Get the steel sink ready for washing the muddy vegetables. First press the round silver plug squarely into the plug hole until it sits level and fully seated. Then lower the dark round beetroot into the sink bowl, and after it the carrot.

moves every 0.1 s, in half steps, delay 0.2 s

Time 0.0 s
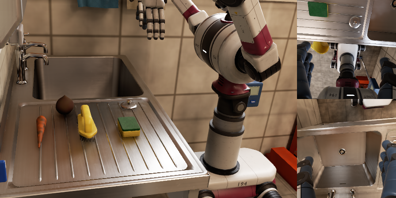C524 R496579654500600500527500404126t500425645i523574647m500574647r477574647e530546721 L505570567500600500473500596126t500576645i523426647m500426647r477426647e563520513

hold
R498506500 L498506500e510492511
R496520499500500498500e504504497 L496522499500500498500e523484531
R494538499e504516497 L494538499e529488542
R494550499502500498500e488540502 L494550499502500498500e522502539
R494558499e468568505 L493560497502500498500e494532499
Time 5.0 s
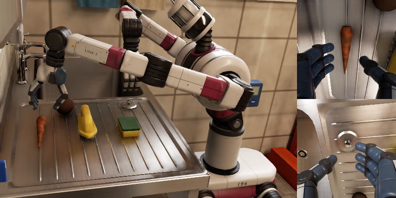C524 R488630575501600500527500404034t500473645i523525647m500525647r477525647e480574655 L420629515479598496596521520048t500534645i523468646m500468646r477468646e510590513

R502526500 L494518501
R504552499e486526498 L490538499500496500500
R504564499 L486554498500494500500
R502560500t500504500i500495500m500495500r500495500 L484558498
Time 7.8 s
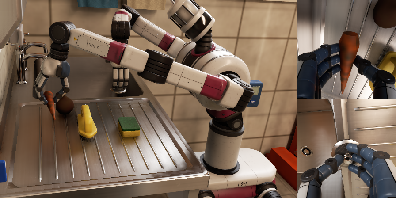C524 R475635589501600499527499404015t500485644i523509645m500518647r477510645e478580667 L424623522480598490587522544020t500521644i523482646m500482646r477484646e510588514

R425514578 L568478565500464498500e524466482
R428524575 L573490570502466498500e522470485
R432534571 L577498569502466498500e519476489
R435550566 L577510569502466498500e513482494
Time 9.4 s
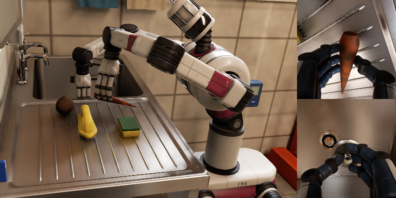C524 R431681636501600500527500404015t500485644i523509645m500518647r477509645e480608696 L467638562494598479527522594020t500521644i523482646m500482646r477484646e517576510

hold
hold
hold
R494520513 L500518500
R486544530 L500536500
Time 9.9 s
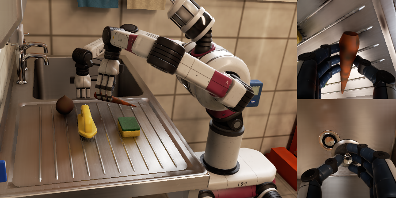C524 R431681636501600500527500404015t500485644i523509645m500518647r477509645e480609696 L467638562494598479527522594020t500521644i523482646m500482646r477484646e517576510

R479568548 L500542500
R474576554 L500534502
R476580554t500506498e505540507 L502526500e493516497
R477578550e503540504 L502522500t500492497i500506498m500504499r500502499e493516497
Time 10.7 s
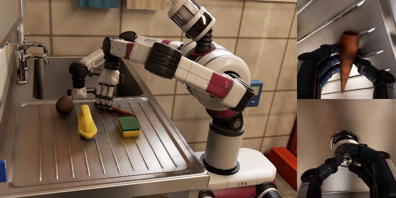C524 R423706652501600500527499404015t500485644i523509645m500517647r477509645e481620698 L468648562494598479527522594021t500520644i523481647m500482646r477483646e515581509

R500532498 Lt500506501i500496500m500496500r500496500
R500520500 Lt500515501i500488500m500488500r500486500
R500516500 Lt500518501i500490500r500488500
R500518500 Lt500520501
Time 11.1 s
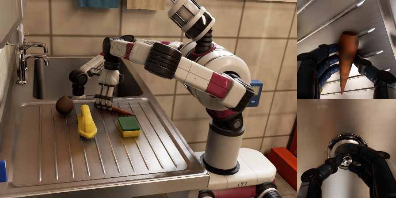C524 R423716653501600500527500404015t500485644i523509645m500517647r477509645e480624696 L468648562494598479527522594024t500521643i523478647m500479646r477480646e515581509

Lt500518501
R500518502t500510496m500492498r500499500 Lt500515501
Lt500514501
Ri500499500m500491498 Lt500514501
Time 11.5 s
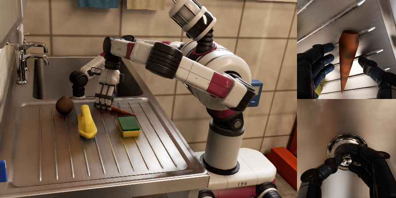C524 R423717653500600500527500404015t500484644i523509645m500517646r477509645e480624695 L468647562494598479527522594046t500532644i523468647m500468647r477468646e516581509

Rt500508498m500493499 L498502502t500519501i500495500m500495500r500495500
R500510500t500502499m500497500 L499484504t500528499i500487499m500487500r500486500
R502504500t500499500i500501500m500501500r500501500 L500460502t500531498i500485499m500485500r500485500
R502502500t500497500i500503500m500502500r500503500 L504434487t500515499i500489500e519470493
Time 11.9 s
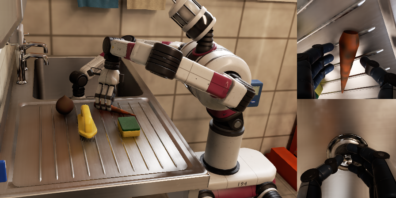C524 R423717653500600499527499404015t500485644i523509645m500518646r477509645e480625695 L468647562494598480527521594052t500537644i523467647m500467646r477467646e516581508

Rt500496500i500505500m500504500r500505500 L511420464t500497501i500494500e531466475
Rt500495500i500506500m500505500r500506500 L519436435t500489502m500498500e539474452
R500496500t500494501i500507501m500506501r500507501 L523456412t500489501e545488433
R500476498t500484502i500515502m500515501r500515502 L526470399t500493501
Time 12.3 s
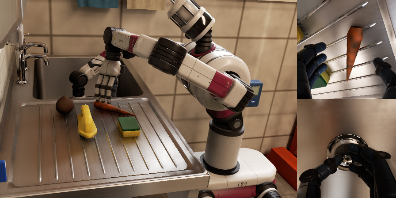C524 R423717653501600500527500404018t500483644i523511645m500519646r477511645e480624696 L469635558494598479527522594090t500561643i523453647m500453647r477453646e519575506

R499450494t500478501i500521502m500521501r500521502e506482511 L527474397
R501424482498498502500t500473501i500523502m500525500r500524502e506472515 L529476399
R505408467496494503500t500474500i500527501m500524500r500527501e506462511 L527478399
R506400457494492503500i500522500m500514500r500522500e505458505 L527478397
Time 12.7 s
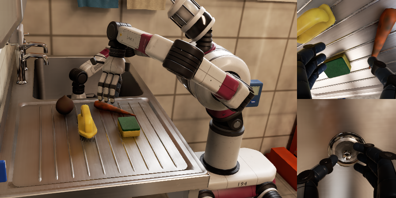C524 R423711652500600500527500404043t500471645i523524646m500531647r477524646e481622697 L474627538493598479527522594080t500550645i523453647m500453647r477453646e531573491

R507400450494492503500r500514499e502460500 L527476397
R507404448494494503500i500507499e499462494 L528478399
R504404447495494505500e497464492 L526480399
R504400447493492505500 L528478401
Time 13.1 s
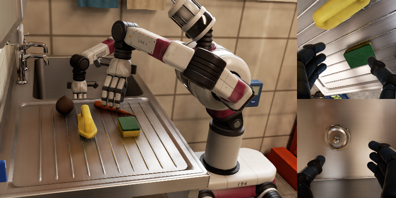C524 R424693645498600497531497405086t500449645i523549648m500552647r477549648e482613699 L480622519493598479527522594079t500550645i523453647m500453647r477453646e544575477

R506400447493492505500 L526478405
R506402445494492503500 L521482420
R506406443494492503500e492466473 L516488441
R505410439493492505500e492468471 L507494469
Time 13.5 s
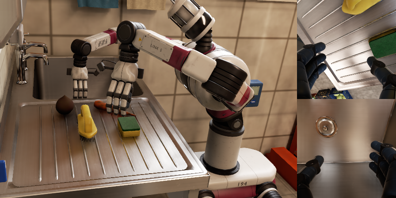C524 R425669632493599491537494407089t500446645i523554647m500553647r477553647e481605697 L486617495494598479527522594079t500550645i523453647m500453647r477453646e557579468

R508414432493492505500e491466465 L502498490
R509420424493492505500e487466455
R510428416493492505500e486468447
R509438408493492505500e487470441
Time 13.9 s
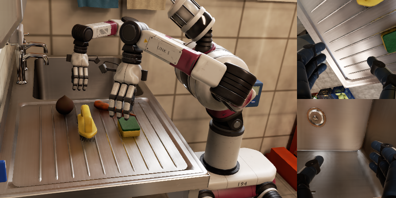C524 R426649619491599486543491410090t500445645i523554647m500553647r477553647e479597690 L489615487494598479527522594079t500550645i523453647m500453647r477453646e561580465

R512446403493492505500e486472435 Le496504499
R513456399493492505500e488476431
R511464395493492505500e489482427
R512470391493492507500e491486423
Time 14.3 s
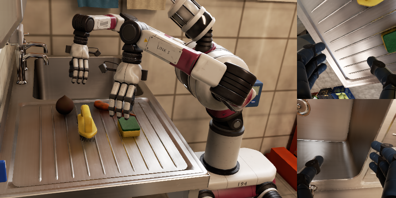C524 R429635599488597480548489413090t500445645i523554647m500553647r477553647e477590678 L489615487494598479527522594079t500550645i523453647m500453647r477453646e561580465

R514476391493494507500
R512482391493494505500
R511482395493492505500
R509484414495494505500e504498431
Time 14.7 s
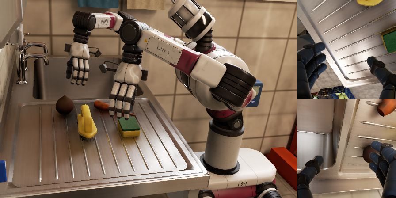C524 R431628576485596475553487416090t500445645i523554647m500553647r477553647e475587661 L489615487494598479527522594079t500550645i523453647m500453647r477453646e561580465

R507488436495496505500
R503496467 L498502500
R501498490
hold
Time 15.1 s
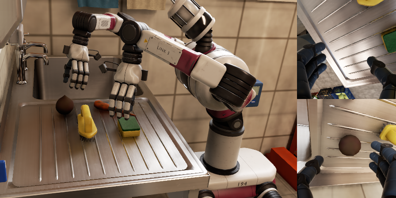C524 R433625557484594471557485419090t500445645i523554647m500553647r477553647e475585645 L489615487494598479527522594079t500550645i523453647m500453647r477453646e561580465

hold
R500502500
hold
R497512496
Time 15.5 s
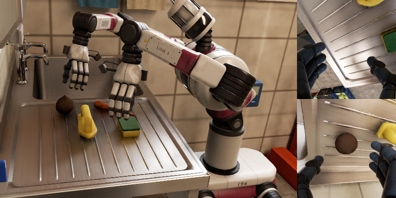C524 R433624556483594470558485420090t500445645i523554647m500553647r477553647e476585644 L489615487494598479527522594079t500550645i523453647m500453647r477453646e561580465

R495534491
R492552485
R492556485
R492552485
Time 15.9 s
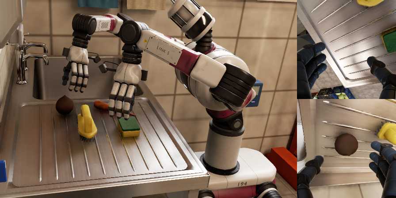C524 R433628555483594470558485420090t500445645i523554647m500553647r477553647e475586644 L489615487494598479527522594079t500550645i523453647m500453647r477453646e560580465

R492548485e492530487
R492544485t500510500i500492500m500493500r500492500
R492540487t500513500i500489500m500490500r500488500
R495528491i500489500m500489500r500488500
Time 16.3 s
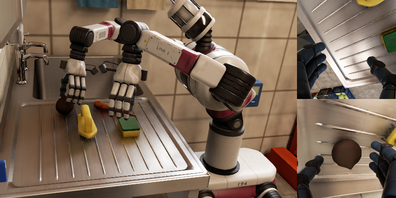C524 R431639552483594470558485420090t500445645i523554647m500553647r477553647e474592641 L489615487494598479527522594079t500550645i523453647m500453647r477453646e561580465

R499514496i500488500m500489500r500488500
Rt500504500i500488500m500489500r500488500
Rt500504500i500488500m500488500r500489500
Rt500496500i500501500m500500499r500501500
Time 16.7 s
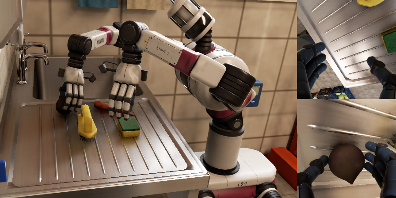C524 R430645550483594470558485420068t500457645i523542647m500542647r477541647e473595639 L489615487494598479527522594079t500550645i523453647m500453647r477453646e561580465

Rt500502500i500502500m500500499r500502500
Rt500508499i500501499m500498499r500500499
Rt500508499m500495499r500496499
Rt500511499i500493499m500489499r500490499
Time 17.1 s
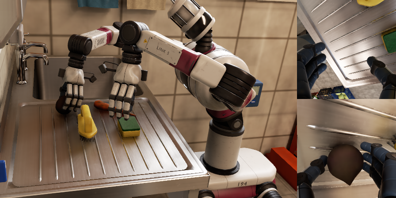C524 R430645550483594470558485420067t500455645i523536647m500539647r477537647e473595640 L489615487494598479527522594079t500550645i523453647m500453647r477453646e560580465

Rt500511499i500493499m500488499r500490499
Rm500488499r500490499
R500486502t500512499i500496500
R501462504
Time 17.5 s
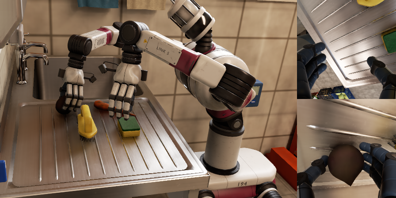C524 R430645550483594470558485420063t500458645i523531646m500538647r477535646e473595640 L489615487494598479527522594079t500550645i523453647m500453647r477453646e560580465

R497448521
R491450552500502500500e500482542
R484466581500506500500e496490569
R478484598500510500500e496494585
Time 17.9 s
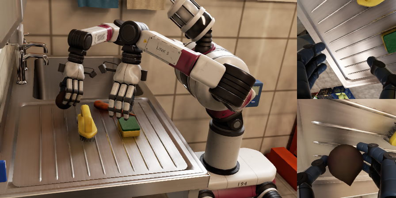C524 R430639552483594470558485420062t500458645i523527646m500537647r477534646e474592641 L489615487494598479527522594079t500550645i523453647m500453647r477453646e561580465

R477496606500512500500e499498591
R476502609502510498500e505502590
R475512607502510498500e509508586
R477528603502510500500e508518582
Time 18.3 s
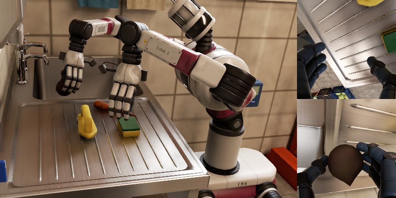C524 R426634571481594471552485416062t500458645i523527646m500537647r477534646e473590658 L488615487494598479527522594079t500550645i523453647m500453647r477453646e561580465

R480548594500512500500
R482568582500512498500
R486584567502512498500
R489596550502512500500e504544540
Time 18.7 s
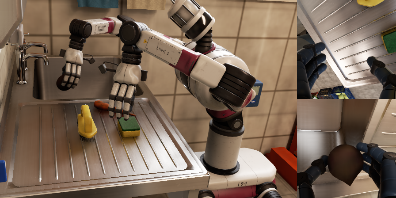C524 R421640593479594473546485412062t500458645i523527646m500537647r477534646e475594676 L488616487494598479527522594079t500550645i523453647m500453647r477453646e560580465

R493602535500510500500e502548530
R496606525500510500500e501546520
R499606520500510500500e498542510
R499610518502510500500e497544507
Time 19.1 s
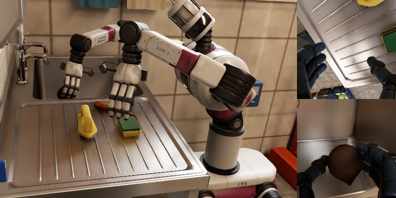C524 R418660605477594475538485409062t500458645i523527646m500537647r477534646e476603685 L488615487494598479527522594079t500550645i523453647m500453647r477453646e561580465

R496610517500508500500e496546503
R498606514500508500500e498546498
R500592514500508502500
R499574510500506502500
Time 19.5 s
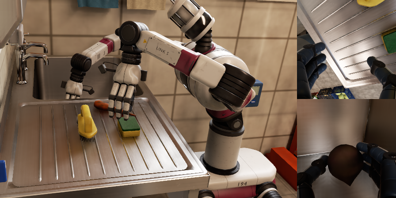C524 R417684609476594477532485406062t500458645i523527646m500537647r477534646e475612687 L488616487494598479527522594079t500550645i523453647m500453647r477453646e560580465

R499550506500504500500
hold
R500502500
hold
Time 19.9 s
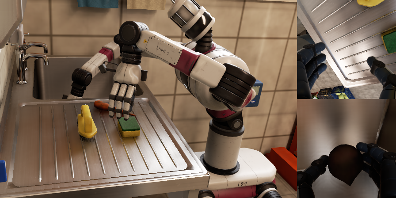C524 R417701611475594478527486405062t500458645i523527646m500537647r477534646e475619685 L488615487494598479527522594079t500550645i523453647m500453647r477453646e561580465

hold
R500522500
R500544502
R498554502e499532492
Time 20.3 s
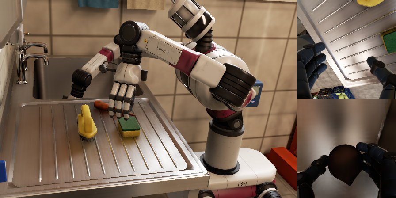C524 R417701611475594478527485405062t500458645i523527646m500537647r477534646e475619685 L488615487494598479527522594079t500550645i523453647m500453647r477453646e561580465

R496546501
R500536500
R500526500t500509499m500492499r500494499
R502514500t500503500m500497500r500498500
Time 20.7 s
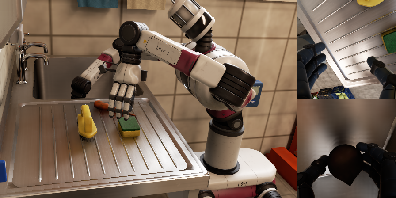C524 R417711611475594478527485405062t500458645i523527646m500537647r477534646e474625683 L488615487494598479527522594079t500550645i523453647m500453647r477453646e560580465

R500504500t500499500i500501500m500501500r500501500
Rt500498500i500502500m500502500r500502500
Rt500497500i500504500m500503500r500503500
Rt500496500i500505500m500504500r500504500
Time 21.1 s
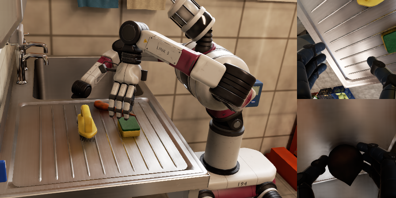C524 R417714611475594478527485405064t500456645i523527646m500538647r477535647e474626682 L489615487494598479527522594079t500550645i523453647m500453647r477453646e561580465

Rt500487500i500521501m500513500r500516500
Rt500487500i500523501m500514500r500516500
Rt500492500m500510500
Rt500498500
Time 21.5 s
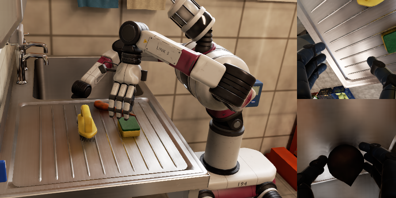C524 R417715611475594478527485405074t500452645i523534646m500543647r477541647e474626682 L488615487494598479527522594079t500550645i523453647m500453647r477453646e561580465

hold
hold
hold
hold
hold
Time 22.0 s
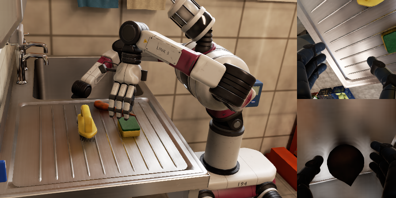C524 R417715611475594478527485405090t500445645i523553647m500553647r477553647e474626682 L489615487494598479527522594079t500550645i523453647m500453647r477453646e561580465

hold
R502476502t500509500i500492500m500493500r500492500
R507446505t500513500i500489500m500489500r500488500
R511418504500504500500i500489500m500489500r500488500e508460525
R512402500499506496500i500488500m500489500r500488500e507456523
R511392494501508494500t500504500i500489500m500488500r500489500e504450512
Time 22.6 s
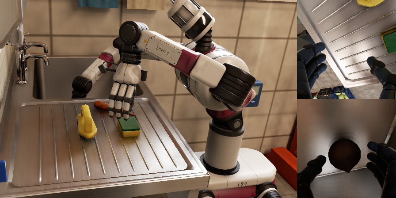C524 R418707612474594478527486405075t500453645i523545647m500546647r477545647e475623684 L489615487494598479527522594079t500550645i523453647m500453647r477453646e561580465

R511388490503512492500t500504500i500495500m500495500r500495500e500446500
R510386488502514490500t500506500i500495500m500495500r500495500e499446492
R512386486502512490500t500501500i500499500m500499500r500499500e500448488
R512388486503512492500t500504499i500496499m500496499r500496499e500448484
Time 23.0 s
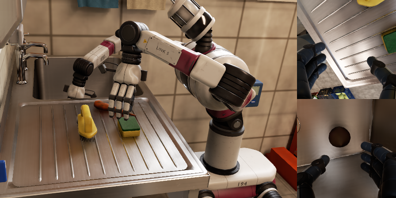C524 R420684611476595481519485403060t500458645i523535647m500536647r477535647e476613688 L488615487494598479527522594079t500550645i523453647m500453647r477453646e560580465

R514388484505514491500t500505500i500498500m500498500r500498500e501448480
R519390477504514489500m500498500e500448472
R526394468502514490500t500502500i500499500m500499500r500499500e501446465
R539404460502516490500t500506499i500496500m500496500r500497500e500448460
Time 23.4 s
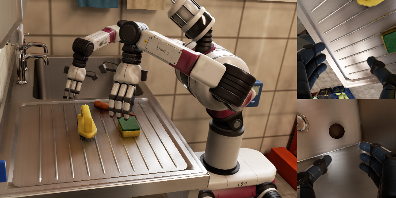C524 R423660608481597485508486401053t500463645i523533647m500533647r477532646e476602685 L488615487494598479527522594079t500550645i523453647m500453647r477453646e560580465

R547412451504516489500t500502500i500500499m500499500r500501500e499454454
R558426439504516489500i500501500m500501500r500501500
R565440432502516490500i500502500m500502500
R572454427502516490500
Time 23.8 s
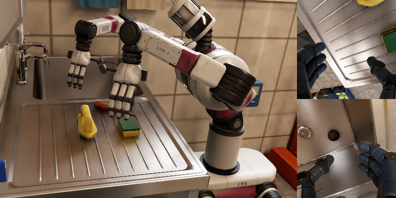C524 R432640599487598489496488401047t500466645i523531646m500531647r477531646e476591677 L489615487494598479527522594079t500550645i523453647m500453647r477453646e560580465

R576468424502514490500
R577478422502512490500e503476435
R577484420502512490500e502484431
R577484422501514492500e506482430
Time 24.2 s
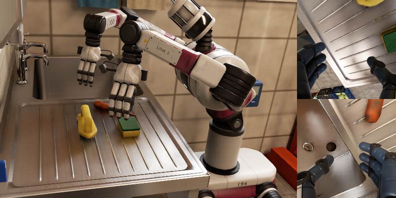C524 R448631583492599492484491402049t500466645i523532646m500532647r477532646e477582664 L489615487494598479527522594079t500550645i523453647m500453647r477453646e560580465

R574484424501512492500e510482434
R562488438501510494500e512484442
R546492453501508494500e510490456
R524496474e503500477
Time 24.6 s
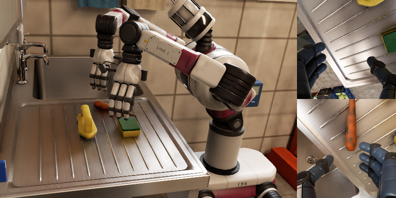C524 R464628567498600495475494403049t500466645i523532646m500532647r477533646e478578650 L489615487494598479527522594079t500550645i523453647m500453647r477453646e561580465

Re501500494
hold
R500500502
hold
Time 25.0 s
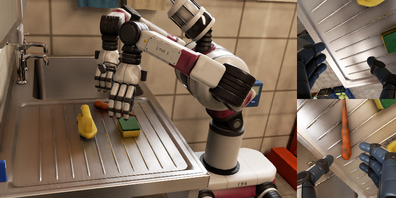C524 R468627562499600495472495404049t500466645i523532646m500532647r477533646e480577643 L488615487494598479527522594079t500550645i523453647m500453647r477453646e561580465

hold
hold
R500500500
R498502500
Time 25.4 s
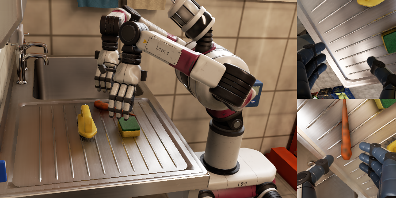C524 R468627562499600495472495404049t500466645i523532646m500532647r477533646e480577644 L488615487494598479527522594079t500550645i523453647m500453647r477453646e561580465

hold
hold
hold
R502520500500502500500
R502544498500504500500
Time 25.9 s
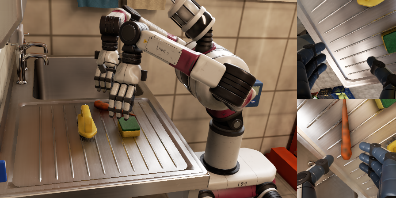C524 R468627562499600495472495404049t500466645i523532646m500532647r477533646e480577644 L488615487494598479527522594079t500550645i523453647m500453647r477453646e561580465

R502562498500504500500
R504568497500504500500e486528502
R504562497500504500500e486530500
R502552498t500504500i500496500m500496500r500496500e490524499
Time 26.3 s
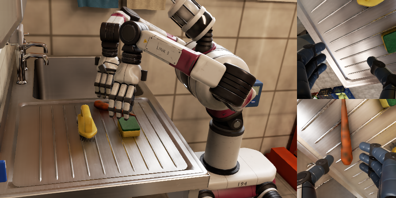C524 R468635562499600495470495405049t500466645i523532646m500532647r477533646e478579644 L488615487494598479527522594079t500550645i523453647m500453647r477453646e561580465

R500540498t500512500i500488500m500488500r500488500e492520499
R500532498t500512500m500488500
R500520500t500512500i500488500m500488500r500488500
Rt500513500i500488500m500487500r500488500
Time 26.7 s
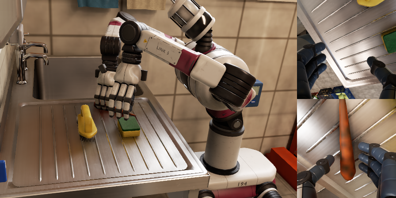C524 R469646561499600495468495405046t500467645i523531646m500531647r477531646e476585643 L488615487494598479527522594079t500550645i523453647m500453647r477453646e561580465

Rt500505500i500498500m500498500r500498500
Rt500504498i500499499m500498499r500498499
Rt500508496i500498498m500497498r500497498
R500506498t500512495i500495498m500494497r500494497
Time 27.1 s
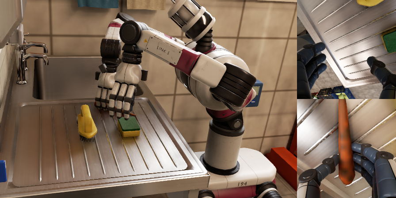C524 R469648561499600495468495405021t500479646i523517647m500517648r477518647e476585643 L489615487494598479527522594079t500550645i523453647m500453647r477453646e561580465

Rt500511496r500494498
Rm500494498
hold
hold
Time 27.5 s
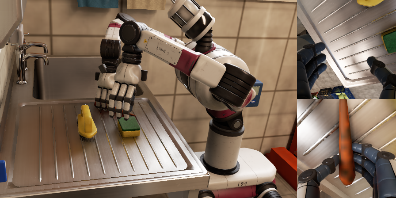C524 R469649561499600495468495405020t500480644i523517646m500518646r477519646e476586643 L489615487494598479527522594079t500550645i523453647m500453647r477453646e560580465

R500480500
R499454504
R494426517
R489418536e511468533
R479440566e505482562
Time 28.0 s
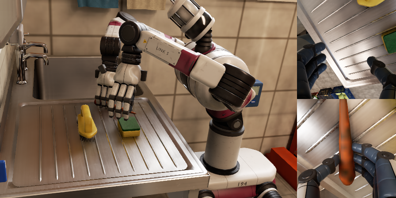C524 R468645562499600495468495405020t500480644i523517646m500518646r477519646e476583644 L488616487494598479527522594079t500550645i523453647m500453647r477453646e560580465

R471472591e500496585
R467488604e502504597
R467496606e504512596
R467508604e508518594
